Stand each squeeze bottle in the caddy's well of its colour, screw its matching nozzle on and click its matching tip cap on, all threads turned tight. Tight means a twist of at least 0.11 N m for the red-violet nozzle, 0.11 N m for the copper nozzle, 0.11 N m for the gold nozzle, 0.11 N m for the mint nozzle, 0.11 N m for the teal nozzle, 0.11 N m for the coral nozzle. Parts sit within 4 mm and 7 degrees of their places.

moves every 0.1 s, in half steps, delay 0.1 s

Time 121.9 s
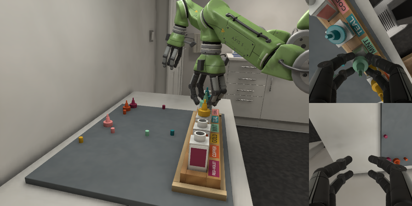C519 R520540515479597514460505408033t518476646i518524646m482524647r482475647e591507464 L543556418499600500562500421018t519517647i518482647m482482646r482517647e589520362

Lt500495500i500505500m500504500r500495500
Lt500495500i500505500m500504500r500494500
Lt500495500i500505500m500501500r500499500
Lt500498499i500504498m500503499r500496498
Lt500495497i500509496m500508497r500491496
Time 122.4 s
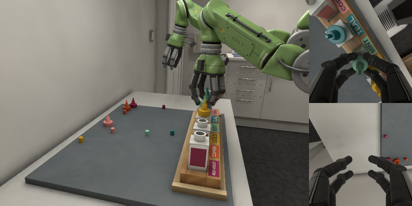C519 R520540515479597514460505408033t518476646i518524646m482524647r482475647e591507464 L543556418499600500562500421010t519512647i518486647m482483647r482515647e589520362

Lt500494497i500510495m500511496r500489495
Li500509496m500509496
Li500508497m500508497
L502500496500502500500
L502502496500516500500
L501504499500534500500
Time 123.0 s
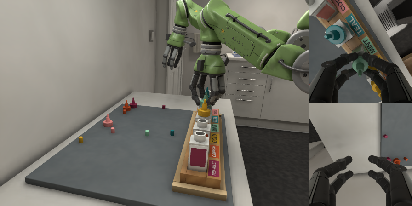C519 R520540515479597514460505408033t518476646i518524646m482524647r482475647e591507464 L543556418500600500560500420007t519511646i518487646m482485646r482513646e589520362

L501502499500566500500
L501502499500594500500
L501502499500608500500t499494497i500510496m500510497r500489496
L501502499500612500500t499493497i500511495m500511496r500487495
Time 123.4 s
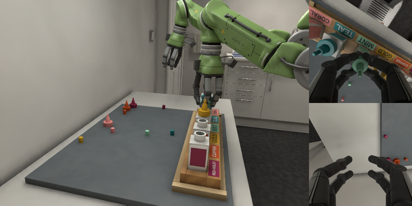C519 R520540515479597514460505408033t518476646i518524646m482524647r482475647e591507464 L542556418500600500503500400007t519511646i518487646m482486646r482513646e590518362

L503502497500612500500i500512495e501494499
L503500497499612501500m500511496e499502501
L501500499499612501500
Re499498501 L501500499500614500500i500511496e499500501
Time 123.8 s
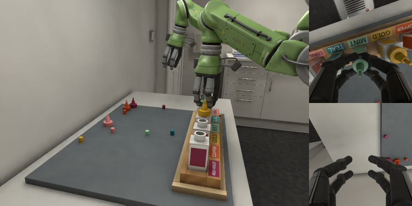C519 R520540515479597514460505408033t518476646i518524646m482524647r482475647e591507464 L543556418499600500437500422006t519510646i518488646m482486646r482513646e590517361

L503500497500612500500e499504501
L503500497500610500500e499504501
L501500499500610500500e497502503
L501500499500612500500e500500500
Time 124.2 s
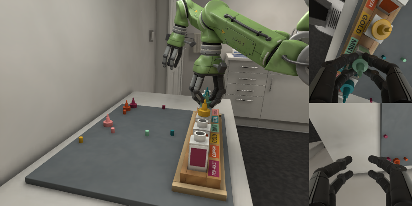C519 R520540515479597514460505408033t518476646i518524646m482524647r482475647e591507464 L543556418500600500400500491006t519510646i518488646m482486646r482513646e590517361

L501500499500612500500e500500500
L503500497500612500500e500500500
L503500497500610500500e500502500
Re499498501 L501500499501606501500e499506501
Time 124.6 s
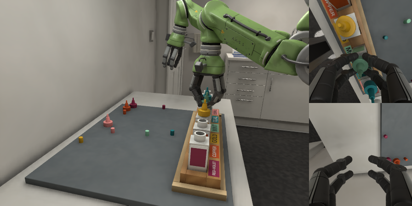C519 R520540515479597514460505408033t518476646i518524646m482524647r482475647e591507464 L543556418500600500425500566006t519510646i518488646m482486646r482513646e590516361

L501500499501584501500
L502500496500558500500
L502500496500544500500
L501500499500542500500t500496499i500507498m500507498r500491497
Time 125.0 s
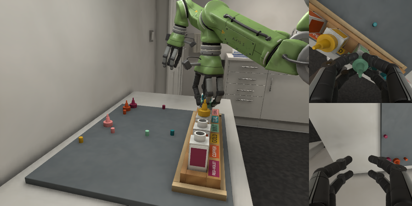C519 R520540515479597514460505408033t518476646i518524646m482524647r482475647e591507464 L542556418500600500471500596007t519510646i518488646m482486646r482513646e590516361

L501498499500542500500
L503498497500540500500t500495498i500509497m500509497r500489496
L503500497500540500500t499494497i500511495m500510496r500487495
L503500497500542500500i500513495m500510496r500485494
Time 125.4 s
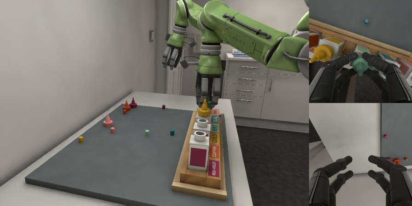C519 R520540515479597514460505408033t518476646i518524646m482524647r482475647e591507464 L542556418500600500503500600006t520510646i518487646m482487646r482514646e590514361

L503500497500542500500t499494497r500486495
L501498499500542500500t499493497i500513495m500510496r500486494
L501498499500542500500
L501498499501540501500
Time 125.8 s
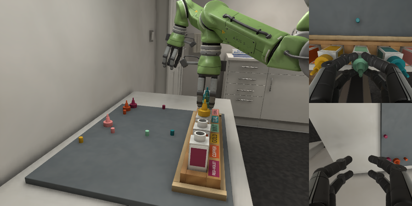C519 R520540515479597514460505408033t518476646i518524646m482524647r482475647e591507464 L543556418500600499533501594005t520508645i518487646m482489645r482512646e590513361

L501498499503532500500
L501498499501522499500
L501498499500516500500
L501498499501514501500
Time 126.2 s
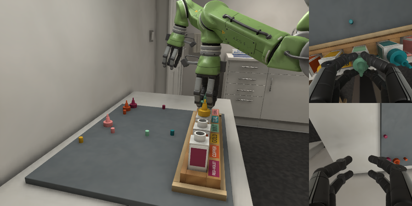C519 R520540515479597514460505408033t518476646i518524646m482524647r482475647e591507464 L543557418500600500548500588004t522507645i518487646m482492644r482512646e590514361

L503496500501516501500
L503496500500516500500
L501498499500498500500
hold
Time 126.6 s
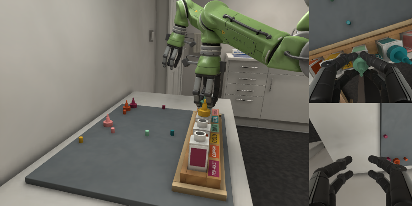C519 R519540515479597514460505408033t518476646i518524646m482524647r482475647e591507464 L543557418500600500553500585003t523506644i518487646m482493644r482510645e590514361

hold
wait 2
L501498499501500501500t498496499r500489496
L501498499501498501500t498500500i500509497m500501499r500494498
L501500499500498500500t498509501i500498499m500492501r500505500
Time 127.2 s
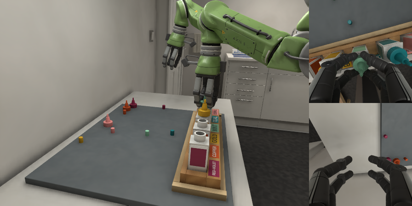C519 R520540515479597514460505408033t518476646i518524646m482524647r482475647e591507464 L543557418500600500551500586004t523506645i518487646m482492644r482510645e590514360

Lt498516501i500490500m500485502r500513501
L501500499500500500500t498517502i500489501m500484503r500514501
Lt497517502i500490501m500488502r500511501
Lt496512501i500493501m500495501r500507500
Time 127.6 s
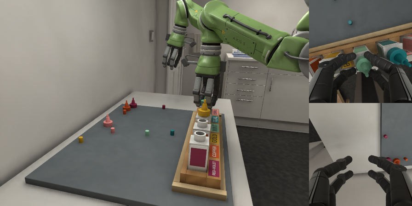C519 R520540515479597514460505408033t518476646i518524646m482524647r482475647e591507464 L542556418500600500550500587020t522517645i518481646m482481646r482521646e590514361

Lt497502500i500498500r500502500
Lt499498500r500499500
hold
Lt500498500
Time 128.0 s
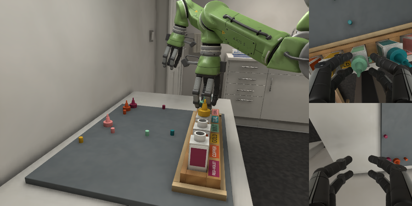C519 R520540515479597514460505408033t518476646i518524646m482524647r482475647e591507464 L543557418500600500550500587035t518526646i518475647m482476647r482526647e590514361

Lt500499500r500499500
hold
hold
L503484497t500501500i500499500m500499500r500501500e497502503
